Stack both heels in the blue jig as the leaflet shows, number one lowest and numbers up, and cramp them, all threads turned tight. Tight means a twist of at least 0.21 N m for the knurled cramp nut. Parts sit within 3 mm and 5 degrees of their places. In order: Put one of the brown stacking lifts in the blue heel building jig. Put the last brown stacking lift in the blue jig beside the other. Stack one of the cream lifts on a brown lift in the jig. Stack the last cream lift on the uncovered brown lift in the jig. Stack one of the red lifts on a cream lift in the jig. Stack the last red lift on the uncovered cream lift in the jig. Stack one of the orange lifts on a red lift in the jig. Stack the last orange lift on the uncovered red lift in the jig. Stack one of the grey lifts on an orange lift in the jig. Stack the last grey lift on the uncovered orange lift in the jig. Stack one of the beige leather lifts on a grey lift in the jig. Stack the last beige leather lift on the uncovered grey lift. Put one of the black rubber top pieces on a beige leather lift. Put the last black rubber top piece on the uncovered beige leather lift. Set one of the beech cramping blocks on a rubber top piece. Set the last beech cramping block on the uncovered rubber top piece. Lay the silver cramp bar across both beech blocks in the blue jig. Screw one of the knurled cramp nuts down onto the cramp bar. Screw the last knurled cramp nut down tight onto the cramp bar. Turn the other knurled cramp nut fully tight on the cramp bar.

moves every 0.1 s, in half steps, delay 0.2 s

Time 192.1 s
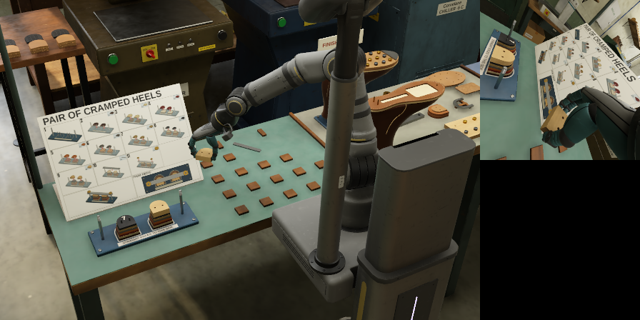C535 R464751601500600500403500525041t513512605i517566605m503567605e555666578

R407500405499458502500t501521496
R407498405499460502500
R407498407500460500500
R407500405499458502500
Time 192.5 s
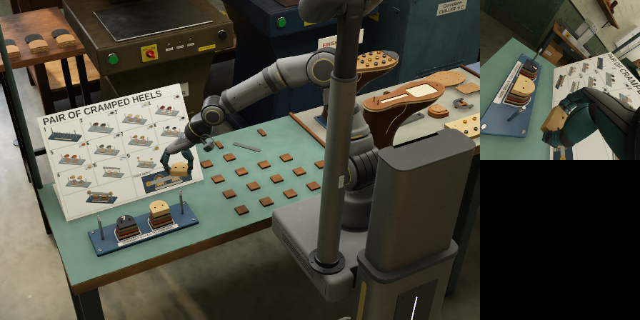C535 R447751584500600500400500499041t513512605i517566605m503566605e543672583

R407502405499458502500
R409504408499460502500
R415518414499462502500
R425534424499466502500
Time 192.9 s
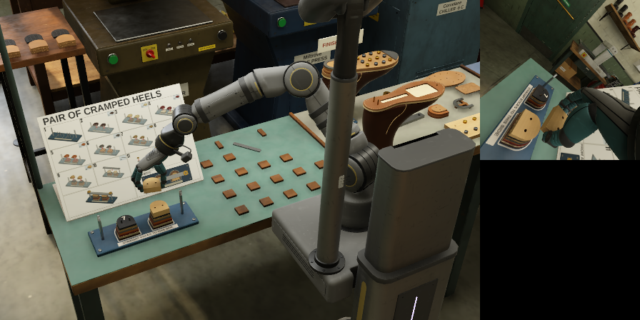C535 R430751566501600500404501474041t513512605i517566605m503566605e527684584

R451548450499478502500
R478552475
R495540495
R499524502
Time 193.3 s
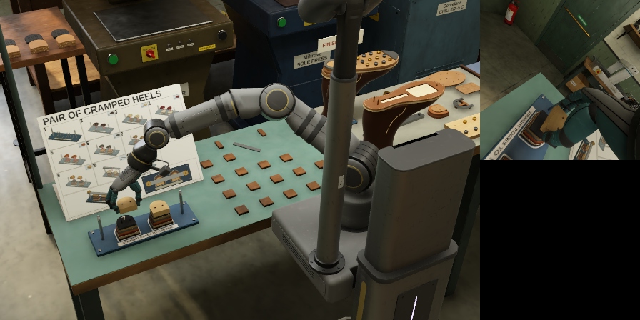C535 R418758554501600500410501457041t513512605i517566605m503566605e516696581

hold
R501504502
hold
hold
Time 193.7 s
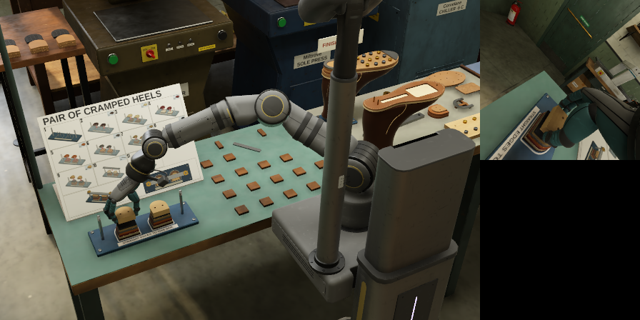C535 R418762554500600500410500456041t513512605i517566606m503566605e515697581

hold
R502498501500498500500
R502502501
R502508501
R501512502
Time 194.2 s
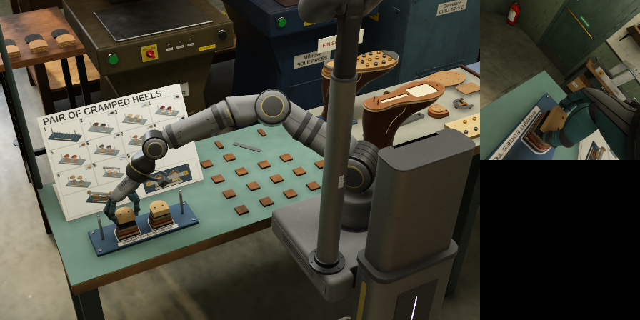C535 R418762554500600500410500456041t513512605i517566606m503566605e515698581

hold
R502504501
R502500501
hold
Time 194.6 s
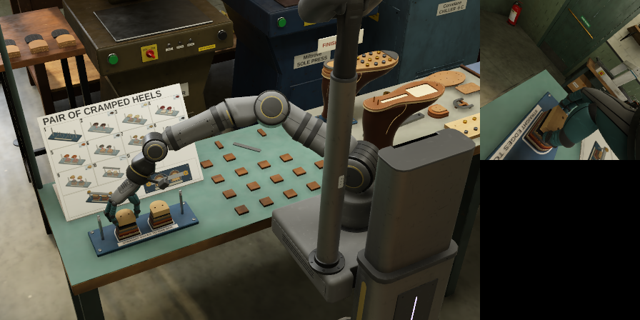C535 R418764554500600500410500455041t513512605i517566606m503566605e515698581

hold
R502504501t500511498i500493499m500496499
R502508501t501500500i500499500m500499500
Rt500499500i500501500m500501500
Rt500499500i500502500m500502500
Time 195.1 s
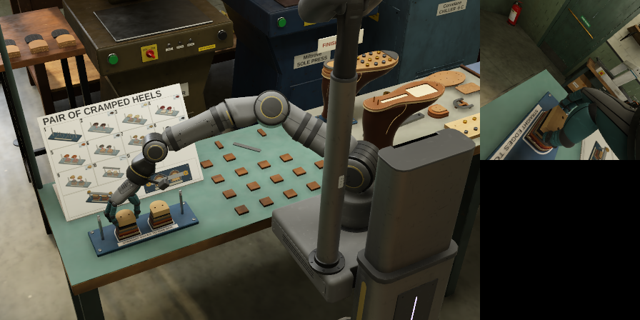C535 R418765554500600500410500456043t513511604i517567605m503567605e515699581

R501500502
hold
hold
hold
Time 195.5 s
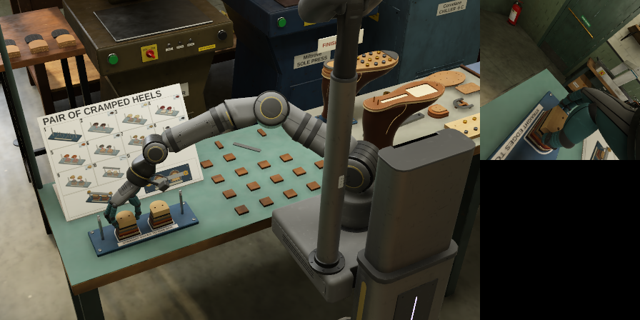C535 R418766554500600500410500455046t513510605i517569605m503569605e515699581

Rt500496500i500503500m500503500
R502494501t500495500i500505500m500504500
R502480501i500504500
R504462501
R510440509500502500500
R524426519500506500500m501501500
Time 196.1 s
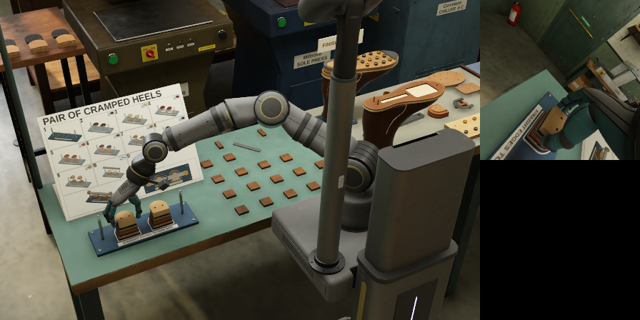C535 R418763554500600500410500456054t513506605i517573606m503573605e515698581

R550434536500514500500e555438525
R577452553498520499500e577426531
R594476566498524499500e589424530
R601490572496526499500
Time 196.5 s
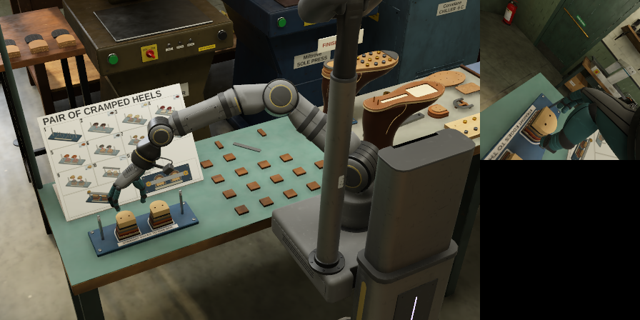C535 R425752559499600500407500462055t513505605i517573606m504573605e524687585

R603498573497528497500
R601500572497528497500
R596500569497526497500
R587500562499522498500
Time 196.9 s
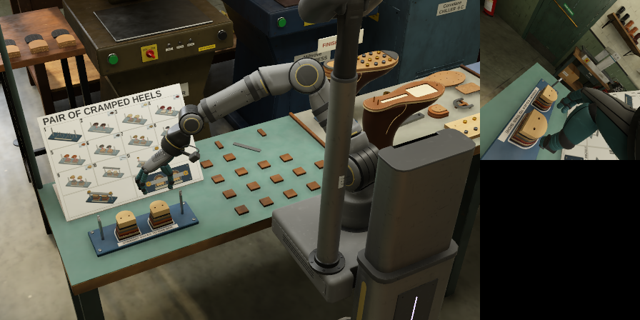C535 R443751571500600498402499478055t513505605i517573606m504573605e541675587

R571500552499518498500
R552500539498514499500
R529500522
R514500510
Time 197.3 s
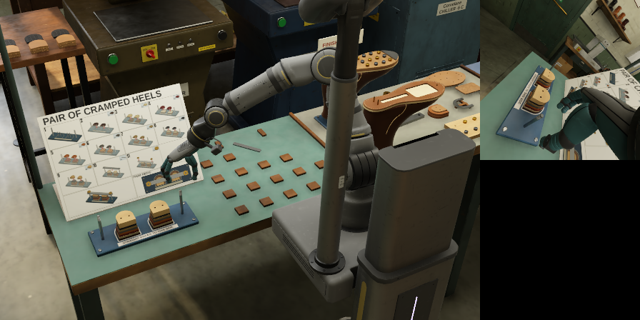C535 R456751581500600497400500490055t513505605i517573606m504573605e552670586

hold
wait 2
Ri500501500m500499500
Rt500497500i499505500m500489497
Rt500491500i498511500m500471483
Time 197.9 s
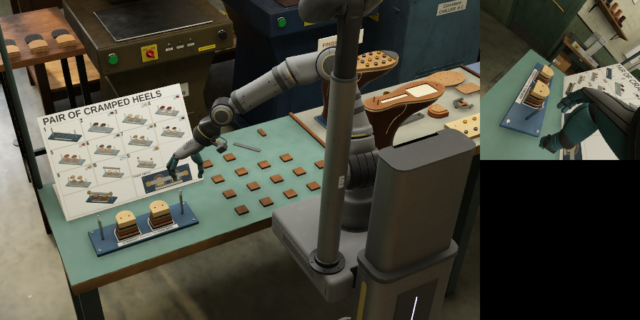C535 R458751582500600497400500491055t513505605i517573606m504573605e554669585

Rt500487499i496512499m501466467
Rt500487499i496511498m502475465
hold
Ri499503499
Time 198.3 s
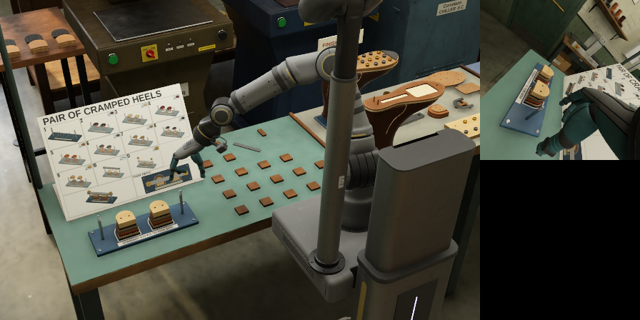C535 R458751582500600497400500491057t513493604i514586605m505539576e554669586

Rm500499495
Rm500500496
B500498500
Rm500501498 B500491500
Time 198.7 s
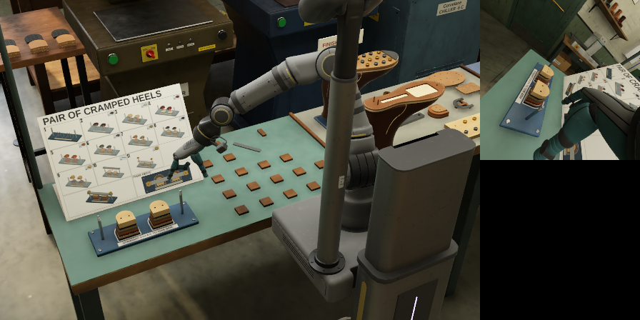C535 R458751582500600497400500491060t513489603i513589604m505536564e554669586

B501480500
B501469500
B501460500
B501452500
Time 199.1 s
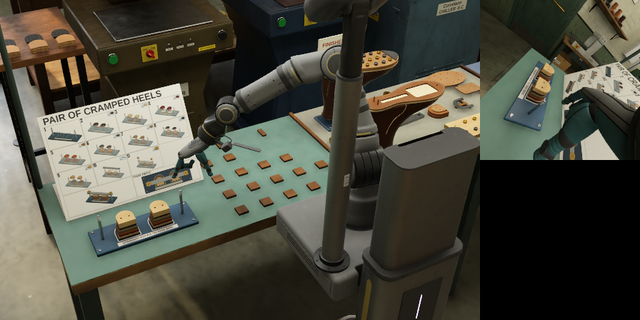C535 R464751585500600497400500491061t513489603i513589604m505537562e561669589

B501445500
B501440500
B502436500
B502433500
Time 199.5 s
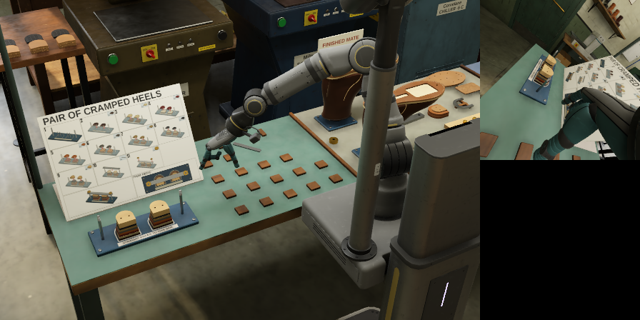C535 R485751596500600497400500491061t513489603i513589604m505537562e581669599

B502432500
B502433500
B502436500
B501441500
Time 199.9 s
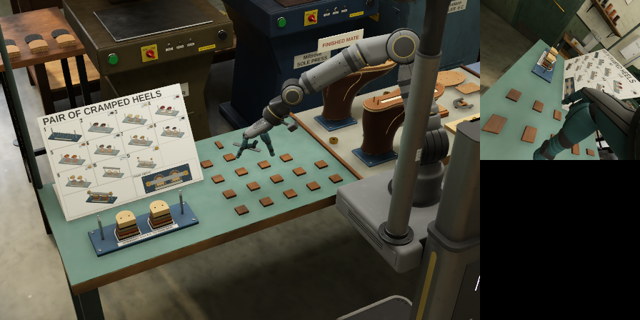C535 R511751609500600497400500491061t513489603i513589604m505537562e607669613

B501447500
B501454500
B501462501
B501472501
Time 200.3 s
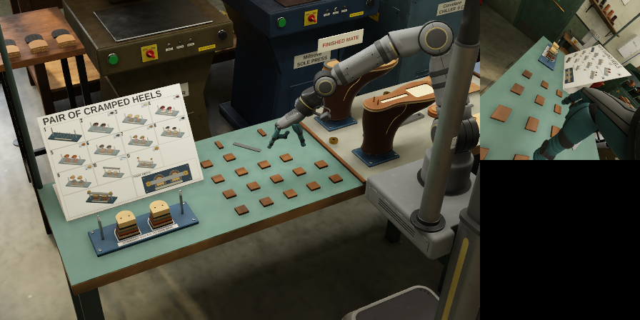C535 R532751620500600497400499491061t513489603i513589604m505537562e628669623

B501483500
hold
hold
hold
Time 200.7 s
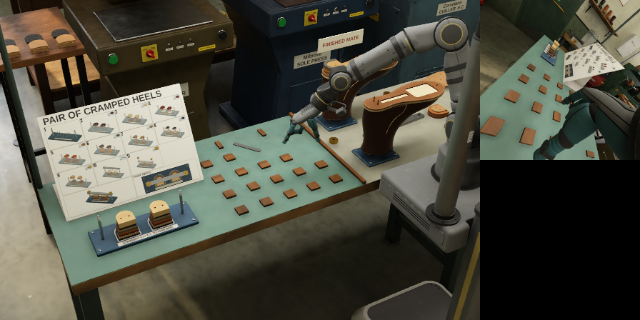C535 R540751624500600497400499491061t513489603i513589604m505537562e636669627

hold
hold
R510486509500504500500t500510501i500495501
R520470520500508500500t500516501i500489501
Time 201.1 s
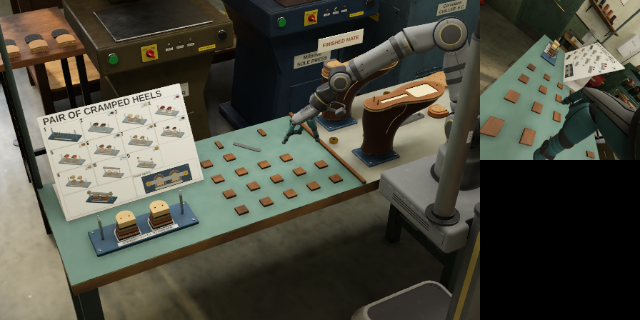C535 R539751623500600497400500491061t513489603i513589604m505537562e635669627

R534446536500514500500t500516501i500489501
R546428545500520500500t500513500i500488500
R555418552500522500500t500507500i500487500
R556418554500524500500t500506500i500488500e559478447
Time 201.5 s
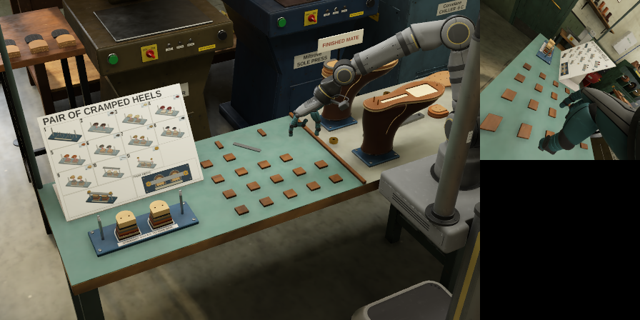C535 R544743628499600497400499499038t513506604i513577605m505537562e642666622

R561420558498524499500t500506500i500494500e567490472
R572422564498526499500t500504500i500496500e577500491
R585430570498528499500t499500500i500499500e588508503
R595440573498530499500t500507499i500490499m500500499
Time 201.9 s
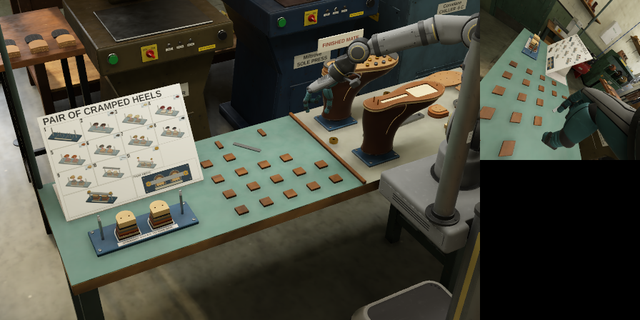C535 R555729638499600497401499514026t513513604i513566605m505537562e654663616

R602458575498528499500t500501500i500499500m500499500
R607474574498528499500i500501500m500500501
R611488575496526499500m500500501
R611492575496526501500
